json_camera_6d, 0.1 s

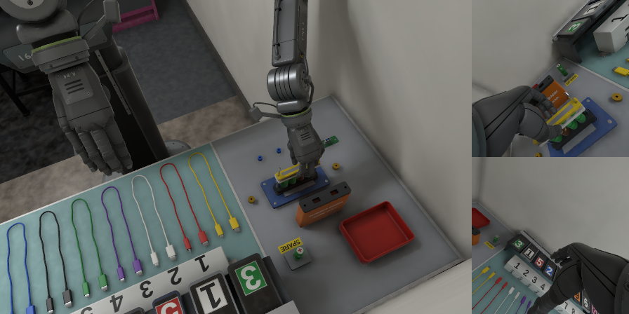R -175 -29 493, 6 52 85, 39 77 -50, 81, tips 13 -10 103, 18 89 104, 3 90 105, -11 90 102, -24 88 86. L 143 21 775, 6 51 86, -40 -77 49, 18, tips 13 -24 105, 20 -55 105, 5 -55 105, -8 -34 56, -18 -32 50. Base. Camera 774, -6 -52 -85
{"right": {"position": [-0.175, -0.029, 0.493], "rotation": [0.917, -0.367, 0.156, 0.394, 0.773, -0.497], "gripper": 0.081, "thumb": [0.013, -0.010, 0.103], "index": [0.018, 0.089, 0.104], "middle": [0.003, 0.090, 0.105], "ring": [-0.011, 0.090, 0.102], "little": [-0.024, 0.088, 0.086]}, "left": {"position": [0.143, 0.021, 0.775], "rotation": [-0.915, 0.372, -0.155, -0.398, -0.773, 0.493], "gripper": 0.018, "thumb": [0.013, -0.024, 0.105], "index": [0.020, -0.055, 0.105], "middle": [0.005, -0.055, 0.105], "ring": [-0.008, -0.034, 0.056], "little": [-0.018, -0.032, 0.050]}, "base": [0.000, 0.000, 0.000]}

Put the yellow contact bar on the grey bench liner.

{"right": {"position": [-0.175, -0.029, 0.493], "rotation": [0.917, -0.368, 0.156, 0.394, 0.773, -0.497], "gripper": 0.081, "thumb": [0.013, -0.010, 0.103], "index": [0.018, 0.089, 0.104], "middle": [0.003, 0.090, 0.105], "ring": [-0.011, 0.090, 0.102], "little": [-0.024, 0.088, 0.086]}, "left": {"position": [0.144, 0.023, 0.778], "rotation": [-0.915, 0.374, -0.154, -0.399, -0.772, 0.495], "gripper": 0.000, "thumb": [0.013, -0.027, 0.105], "index": [0.020, -0.051, 0.105], "middle": [0.005, -0.051, 0.105], "ring": [-0.009, -0.034, 0.055], "little": [-0.018, -0.032, 0.049]}, "base": [0.000, 0.000, 0.000]}
